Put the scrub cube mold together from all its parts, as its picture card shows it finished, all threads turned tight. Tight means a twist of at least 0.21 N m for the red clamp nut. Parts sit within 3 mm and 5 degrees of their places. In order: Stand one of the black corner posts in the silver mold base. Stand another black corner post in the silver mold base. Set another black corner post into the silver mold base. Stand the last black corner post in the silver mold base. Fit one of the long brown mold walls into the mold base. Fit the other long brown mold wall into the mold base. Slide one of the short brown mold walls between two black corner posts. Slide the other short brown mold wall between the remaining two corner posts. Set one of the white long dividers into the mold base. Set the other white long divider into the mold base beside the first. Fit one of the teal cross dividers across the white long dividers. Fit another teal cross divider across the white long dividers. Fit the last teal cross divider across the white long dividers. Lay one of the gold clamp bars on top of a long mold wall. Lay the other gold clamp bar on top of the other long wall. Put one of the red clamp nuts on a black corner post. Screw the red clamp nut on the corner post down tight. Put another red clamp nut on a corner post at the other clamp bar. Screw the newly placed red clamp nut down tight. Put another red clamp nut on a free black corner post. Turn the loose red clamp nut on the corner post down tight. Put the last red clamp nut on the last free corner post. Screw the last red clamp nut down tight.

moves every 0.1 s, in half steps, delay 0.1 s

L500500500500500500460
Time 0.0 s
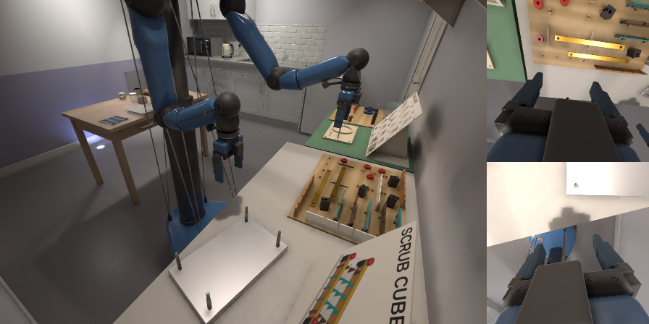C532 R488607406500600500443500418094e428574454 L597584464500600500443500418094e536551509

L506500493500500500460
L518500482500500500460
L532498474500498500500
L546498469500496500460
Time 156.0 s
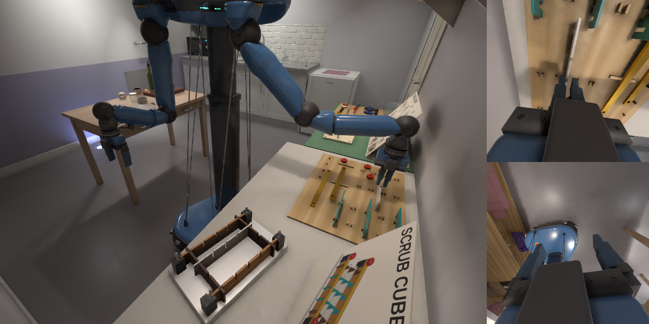C532 R364632462500600500410500544094e402599528 L631629422500600500414500551012e559572456

L502498501
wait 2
L500512500
L501522498
L501528498
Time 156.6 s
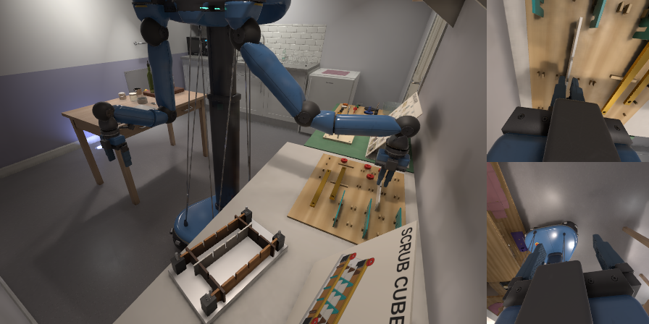C532 R364632462500600500410500544094e402599528 L632630422500600500414500551012e559572456

L500526500
L500524500
L500520500
L500512500
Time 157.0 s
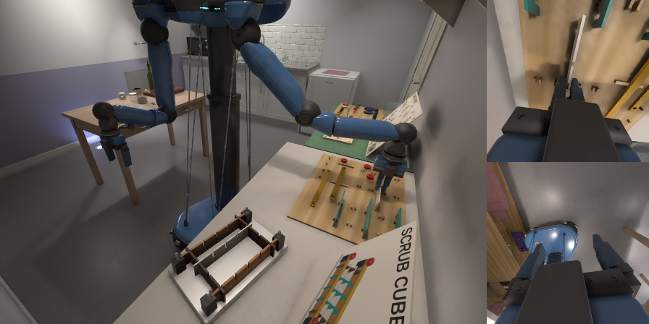C532 R364632462500600500410500544094e402599528 L632636422500600500414500551012e559571456

L502506501
hold
hold
L500498500500500500488
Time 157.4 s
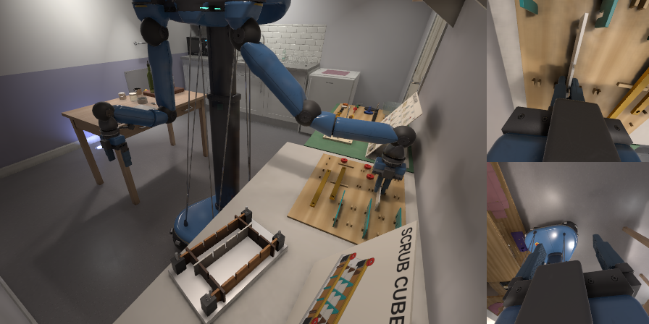C532 R364632462500600500410500544094e402599528 L632638422500600500414500551012e560571455

hold
hold
hold
hold
hold
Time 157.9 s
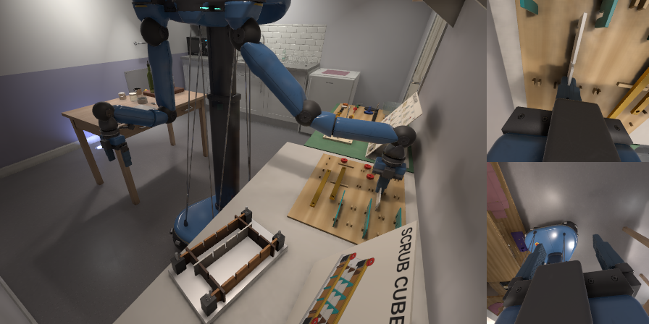C532 R364632462500600500410500544094e402599528 L632638422500600500414500551003e560571455

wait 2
L498482499
L495462496
L485448485
L472440473500502500500
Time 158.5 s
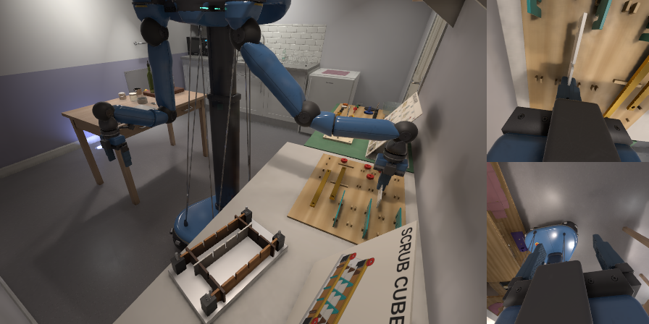C532 R364632462500600500410500544094e402599528 L631632421500600500414500551003e559572456

L454442456500508500500
L440450439499512502500
L430466430499516502500
L428476425500516500500
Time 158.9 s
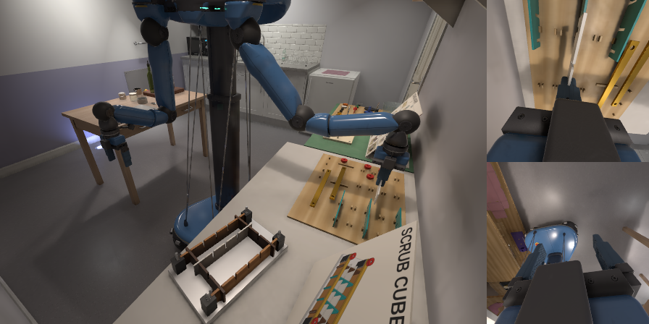C532 R364632462500600500410500544094e402599528 L622621412500600500417501555003e554575452

L428484425500516500500
L429490428499516502500
L442494442499512502500
L456498456500508500500
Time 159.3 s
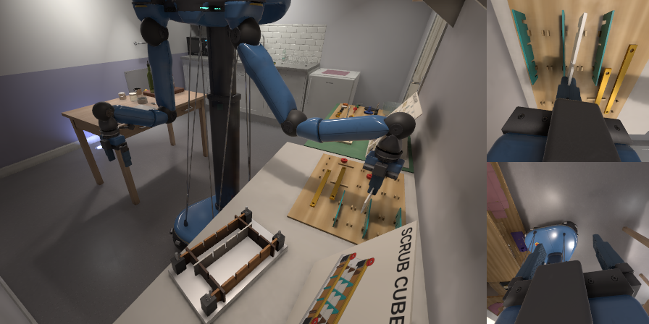C532 R364632462500600500410500544094e402599528 L604617394500600500425500566003e546577445

L466500465500506500500
L469500468500506500500
L456498458499508502500
L439498443499510502500
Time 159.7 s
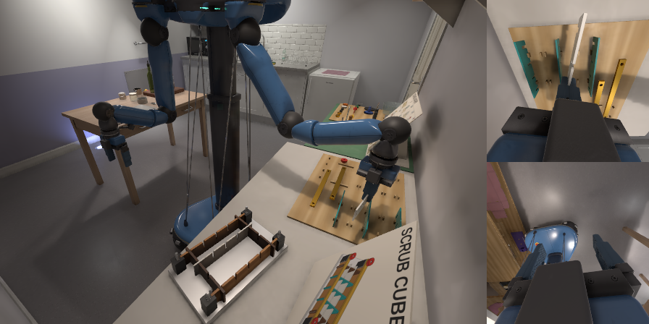C532 R364632462500600500410500544094e402599528 L596617386500600500429500570003e542577442

L428498432
L420500430
L418500431
L417498433
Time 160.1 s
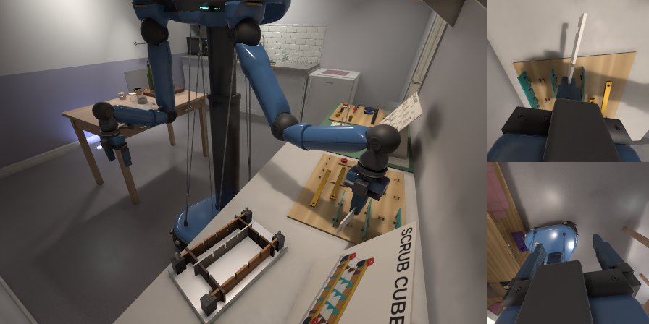C532 R364632462500600500410500544094e402599528 L580617371500600500431500573003e536577435

L415498434
L412500438
L408500443
L407498447
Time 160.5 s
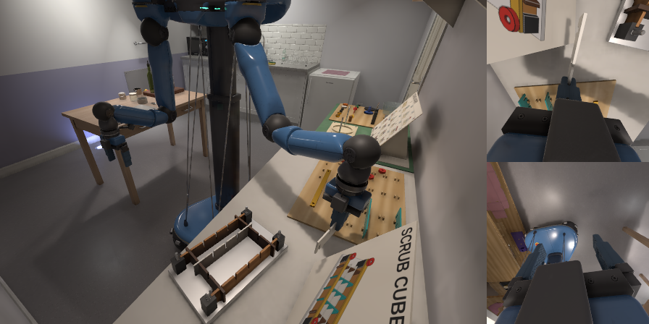C532 R364632462500600500410500544094e402599528 L560617357500600500431500572003e528575428

L404498450
L402498456
L400500463
L396500471
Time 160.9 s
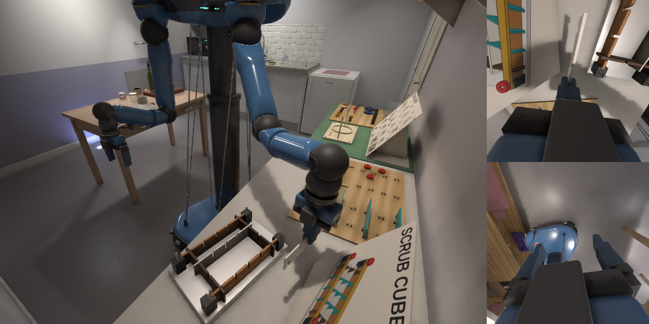C532 R364632462500600500410500544094e402599528 L539617347500600500431500572003e519573423

L393498482
L392498492
L393500505
L396500514500500500500
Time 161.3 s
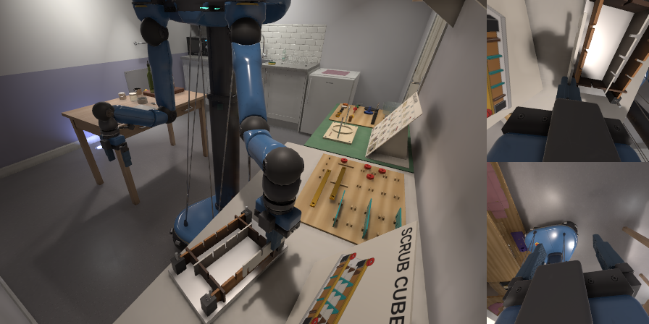C532 R364632462500600500410500544094e402599528 L515617343500600500431500572003e508574421

L408502517
L425508516
L453514512
L477518506
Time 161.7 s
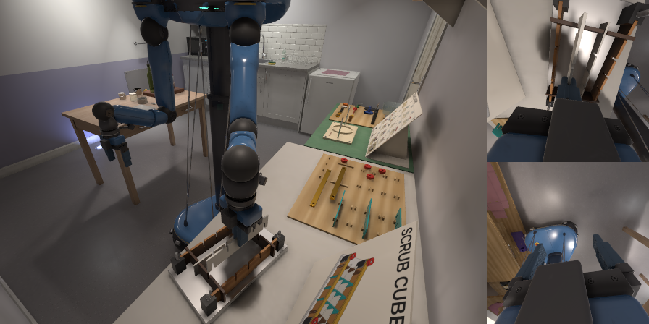C532 R364632462500600500410500544094e402599528 L496618347500600500431500573003e499578424

L493518502
L500514500
hold
hold
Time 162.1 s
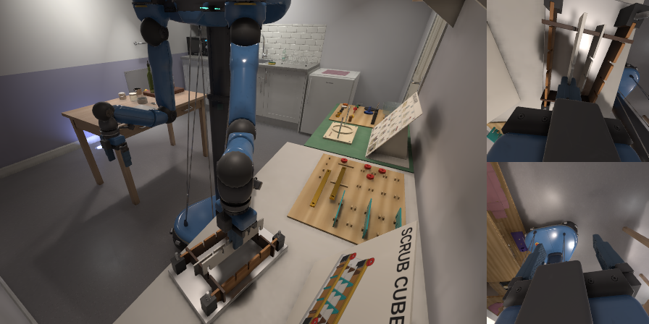C532 R364632462500600500410500544094e402599528 L495622347500600500431500572003e498579426

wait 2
L500500500
L500504500
L500508500500502500500
L500508500
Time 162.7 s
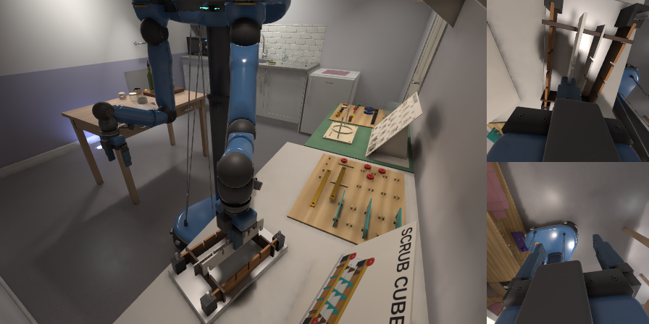C532 R364632462500600500410500544094e402599528 L495622347500600500431500572003e498579426

L500506500
L500504500
L500504500
L500504500
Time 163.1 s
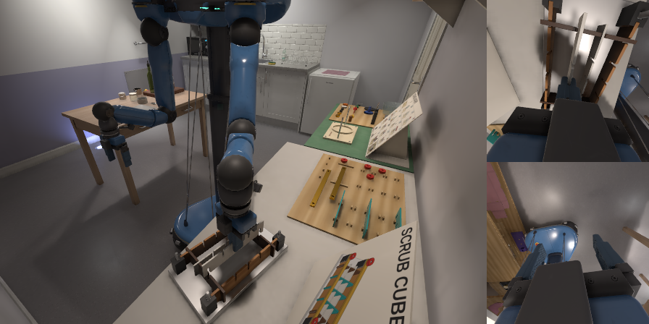C532 R364632462500600500410500544094e402599528 L495624347500600500432500573003e498579426

L499506502
L499508502
L500508500
L500510500
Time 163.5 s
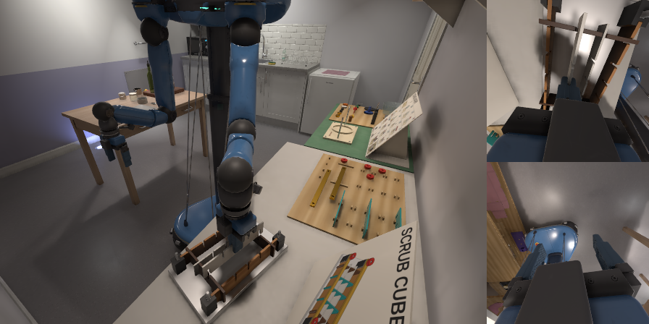C532 R364632462500600500410500544094e402599528 L495626347500600500432500573003e498579426

L500510500
L500510500
L500510500
L499510502
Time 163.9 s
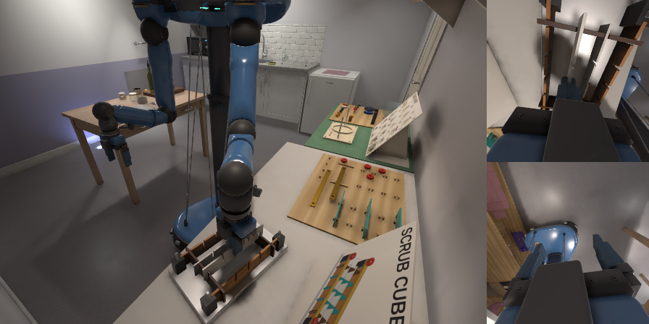C532 R364632462500600500410500544094e402599528 L495628347500600500432500573003e498579426

L499510502
L500510500
L500510500
L500510500
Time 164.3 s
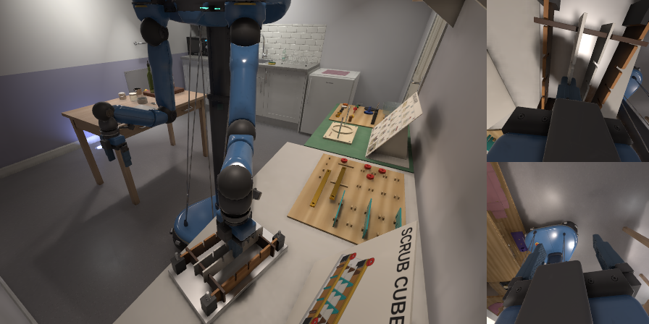C532 R364632462500600500410500544094e402599528 L495630347500600500432500573003e498579427

L500510500
L500510500
L500510500
L501510502
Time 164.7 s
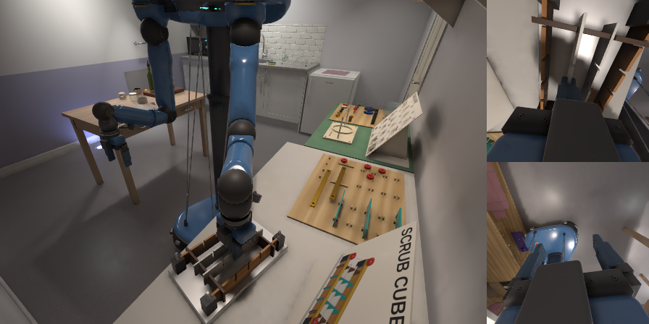C532 R364632462500600500410500544094e402599528 L495633347500600500432500573003e498579427

L501510502
L500508500
L500506500
hold
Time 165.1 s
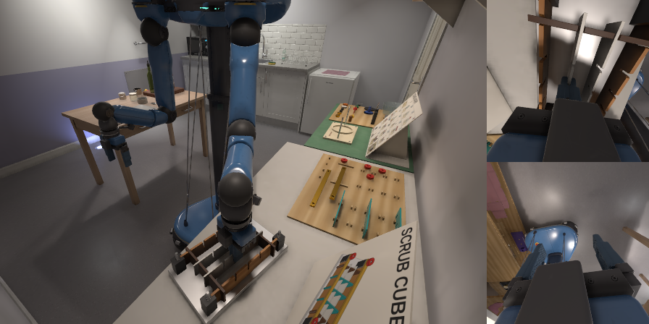C532 R364632462500600500410500544094e402599528 L495635347500600500432500573003e498580427

hold
L500500500
hold
L500500500500500500510
L500500500500500500509
hold
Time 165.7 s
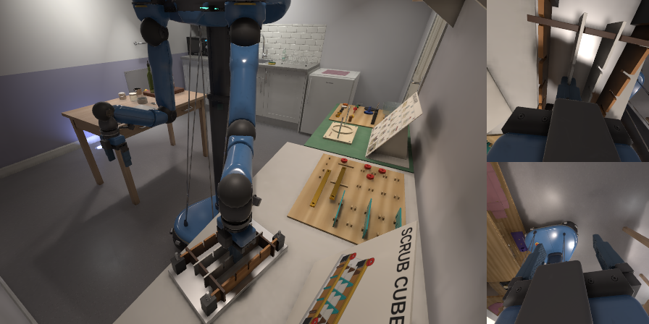C532 R364632462500600500410500544094e402599528 L495636347500600500432500573003e498580427

hold
L500496500
L500482500
L500464500
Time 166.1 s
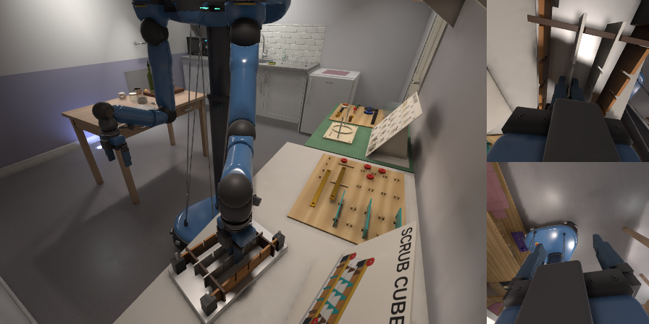C532 R364632462500600500410500544094e402599528 L495635347500600500432500573012e498580427

L500452500
L502450501
L515466504
L533486507
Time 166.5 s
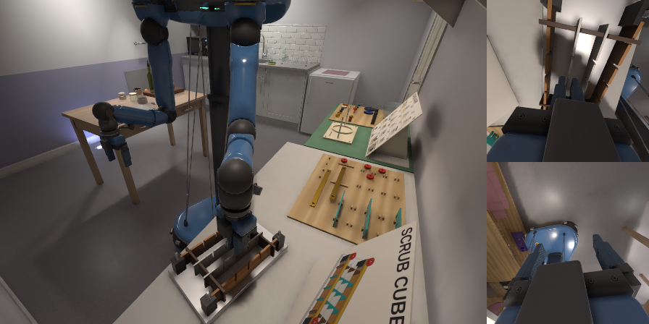C532 R364632462500600500410500544094e402599528 L495625347500600500432500573012e498579426

L559496513
L582496519
L597492523
L602488523
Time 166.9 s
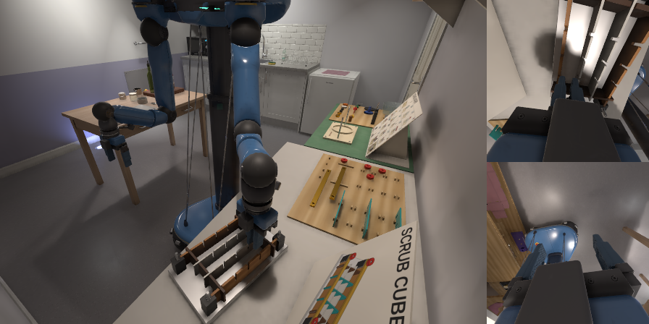C532 R364632462500600500410500544094e402599528 L510624350500600500432500573012e503581428

L604486523
L603486525
L603484525
L602480523
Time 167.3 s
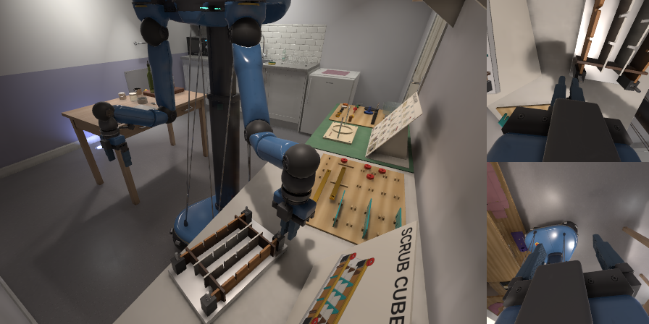C532 R364632462500600500410500544094e402599528 L533621356500600500432500573012e512581431

L602478523
L602476523
L602474523
L602474523
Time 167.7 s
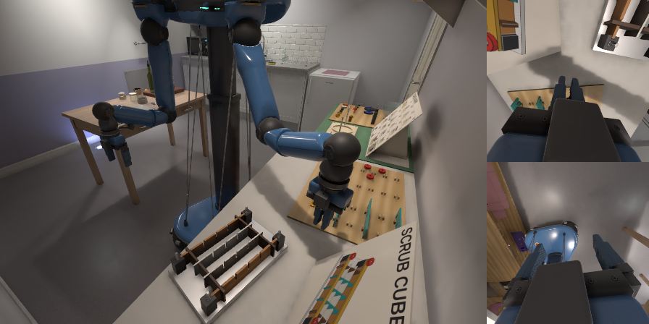C532 R364632462500600500410500544094e402599528 L555616360500600500432500573012e522579431

L600470522
L600468522
L599466524500496500500
L599466524500492500500
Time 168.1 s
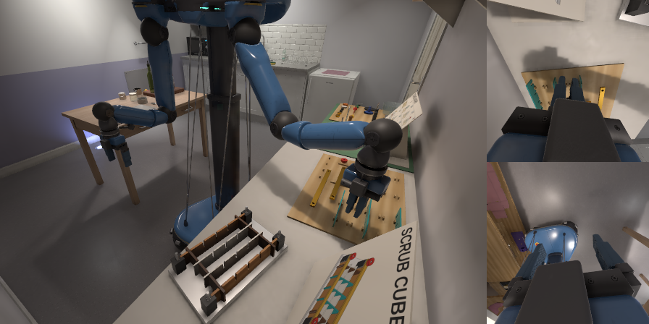C532 R364632462500600500410500544094e402599528 L578609365500600500431500573012e534573430

L598462521501486498500
L596460521501480498500
L596460521498478499500
L596460521498478499500
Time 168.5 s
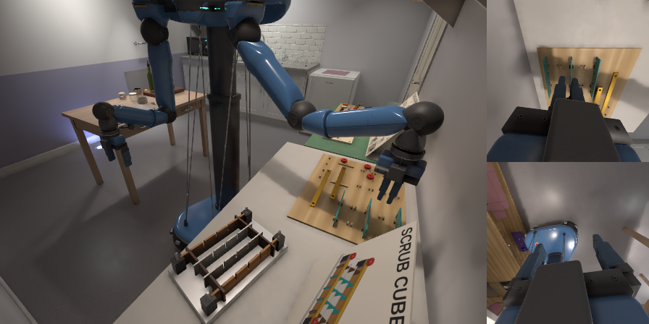C532 R364632462500600500410500544094e402599528 L600601370500600500423500564012e547564428

L592458522501480498500
L584460520501482498500
L563468514500488500500
L541478510
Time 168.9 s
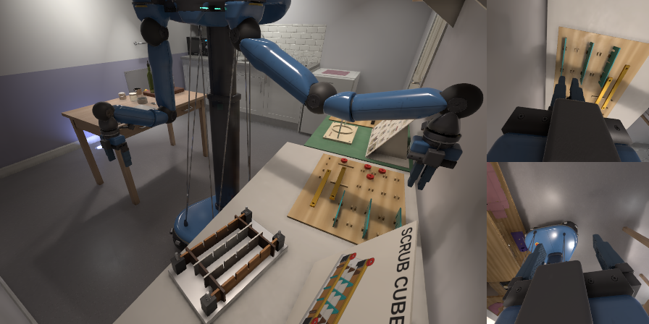C532 R364632462500600500410500544094e402599528 L619593374500600500415500552012e560549428

L519488505
hold
L500500500
hold
hold
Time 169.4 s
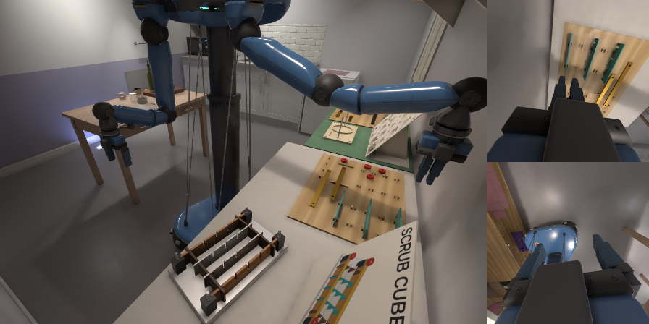C532 R364632462500600500410500544094e402599528 L623591375500600500414500552012e563543428

R500506500e500506500 L500506500e498510499
R500518500e500518500 L500518500e498522499
R500530500e500532500 L500530500500498500500e500534500
R500540500e500540500 L500540500e500542500
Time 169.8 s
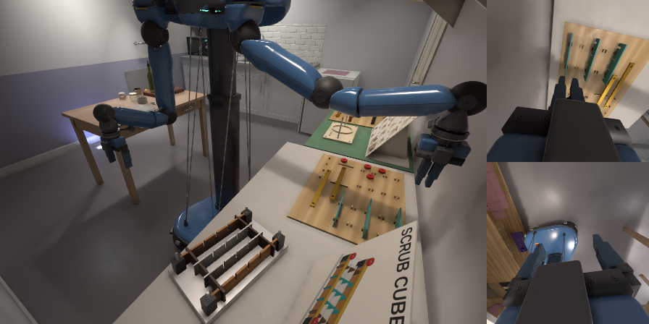C532 R364635462500600500410500544094e402601528 L623594375500600500414500551012e563545428

R500550500e501542502 L500550500500500500500e498546499
R500552500e501542502 L500552500e498546499
R499544502e501542502 L500544500e500542500
R499542502e500542500 L500542500e500542500
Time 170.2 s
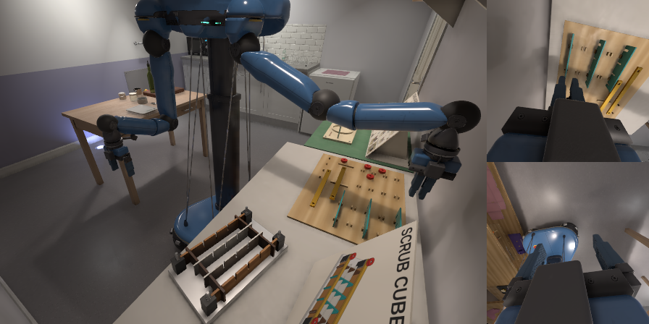C532 R364646462500600500410500544094e402610528 L623605375500600500414500551012e563554428

R500542500e500542500 L500542500e500544500
R500542500e500542500 L500540500e500544500
R500542500e500542500 L500540500e500544500
R500540500e500542500 L500540500e500544500
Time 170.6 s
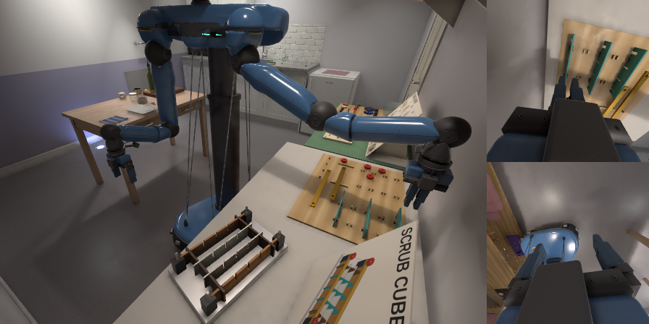C532 R364656462500600500410500544094e402620529 L623614375500600500414500551012e563564428

R500540500e500542500 L500540500e500544500
R500540500e500542500 L500540500e500542500
R500542500e500542500 L500542500e500544500
R500540500e500542500 L500540500e500544500
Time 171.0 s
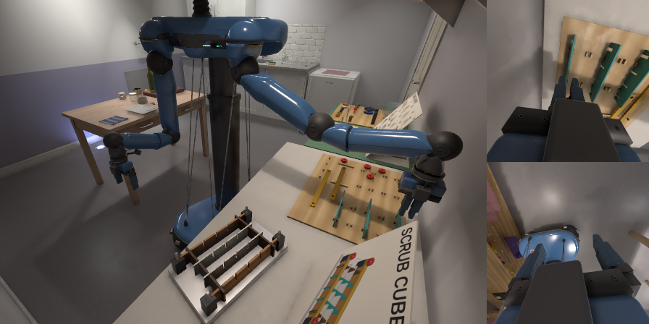C532 R364665462500600500410500544094e402629528 L623623375500600500414500551012e563573428

R500532500e499542498 L500532500e500542500
R500518500e499530498 L500518500e500530500
R500506500 L500506500
hold
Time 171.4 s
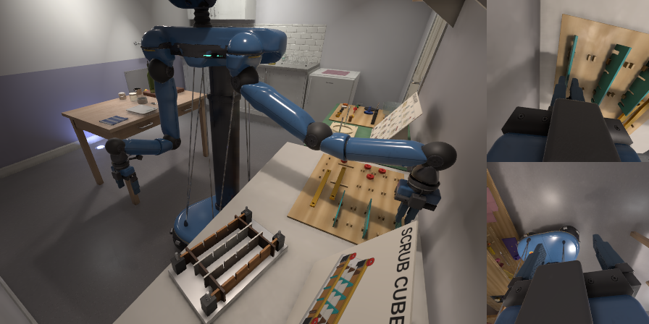C532 R364671462500600500410500544094e402638528 L623629375500600500414500551012e563582428

hold
hold
hold
L499512502
L499522502
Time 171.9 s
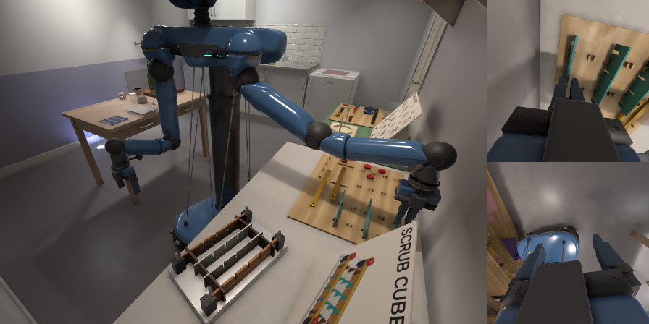C532 R364671462500600500410500544094e402638528 L623629375500600500414500551012e563581428

L499526502
L500526500
L500524500
L500520500
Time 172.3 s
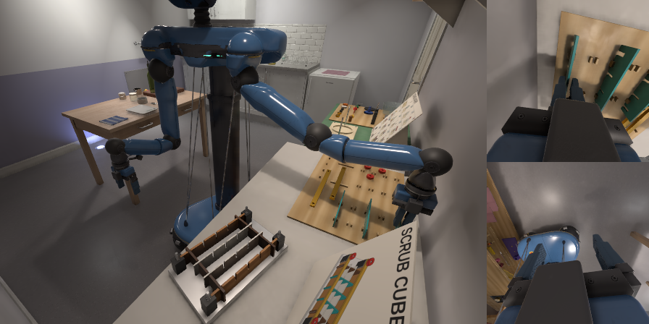C532 R364671462500600500410500544094e402638528 L623635375500600500414500551012e563583428

L500512500
L500504500
hold
L500500500
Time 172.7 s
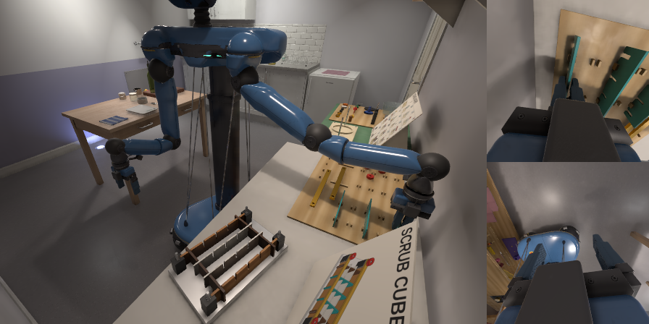C532 R364671462500600500410500544094e402638528 L623638375500600500414500551012e563583428

L500500500500500500488
hold
hold
hold
hold
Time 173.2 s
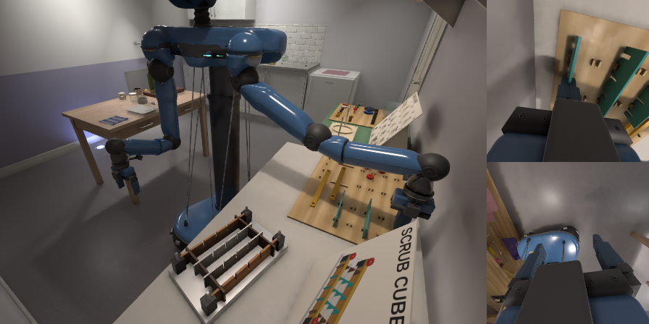C532 R364671462500600500410500544094e402638528 L623638375500600500414500551003e563583428

hold
R500498500 L500496500
R500492500e500490500 L500490500e500490500
R500480500e500480500 L500480500e500478500
R499472502e500470500 L499470502e500468500
R499462502e500462500 L499462502e500462500
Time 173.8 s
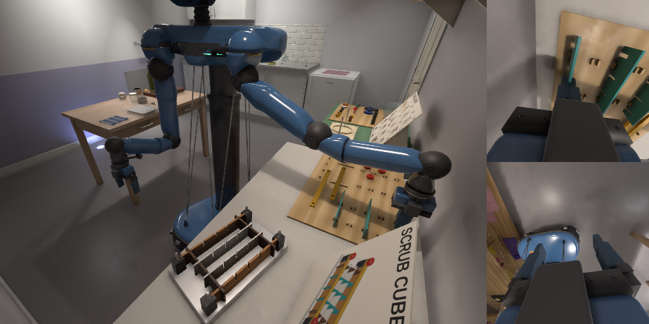C532 R364669462500600500410500544094e402636528 L623635375500600500414500551003e563581428

R500454500e500458500 L499454502e500458500
R500446500e499458498 L500446500e500456500
R500450500e499458498 L500450500e500456500
R500458500e500458500 L500456500e500456500
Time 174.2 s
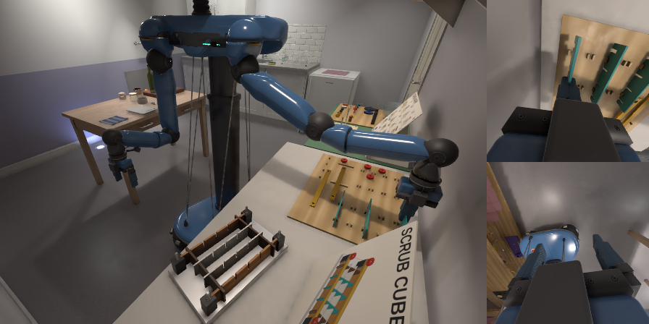C532 R364658462500600499410500544094e401627528 L623625375500600500414500551003e563572428

R500460500e500458500 L500460500e500458500
R499458502e500458500 L500458500e500458500
R499458502e500458500 L499458502e500458500
R500458500e500458500 L499456502e500458500
